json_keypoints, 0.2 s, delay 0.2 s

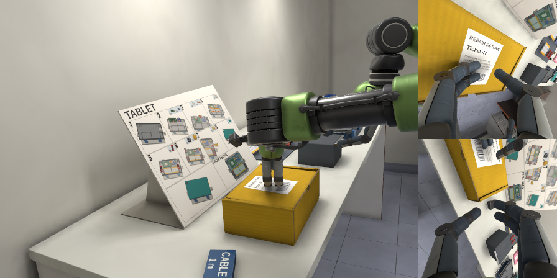R 442 -89 965, 66 8 -74, 75 -14 65, 22, tips 0 -20 145, 12 19 146, -12 19 146. L 553 32 908, 17 -49 -86, 28 -81 51, 24, tips 0 21 145, 12 -21 147, -12 -20 146. Base. Camera 276 757 1200, 50 -83 -26, -86 -50 -8
{"right": {"points": [362.2, -98.4, 1054.2, 426.2, -86.0, 951.3, 457.5, -91.9, 978.6], "thumb": [0.0, -19.8, 145.3], "index": [11.5, 19.0, 146.3], "middle": [-11.5, 19.4, 146.4]}, "left": {"points": [532.4, 90.2, 1010.5, 559.0, 13.8, 919.1, 546.5, 49.8, 896.2], "thumb": [0.0, 21.3, 145.0], "index": [11.5, -20.5, 147.1], "middle": [-11.5, -20.0, 146.5]}, "base": [0.0, 0.0, 0.000]}

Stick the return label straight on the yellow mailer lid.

{"right": {"points": [361.6, -98.6, 1054.3, 425.8, -86.2, 951.5, 456.9, -92.0, 978.7], "thumb": [0.0, -19.7, 145.4], "index": [11.5, 18.9, 146.4], "middle": [-11.5, 19.3, 146.4]}, "left": {"points": [532.3, 79.3, 1000.7, 559.0, 2.5, 909.6, 546.4, 39.0, 886.3], "index": [11.5, -20.4, 147.6], "middle": [-11.5, -20.8, 146.9]}, "base": [-0.1, 0.0, 0.000]}
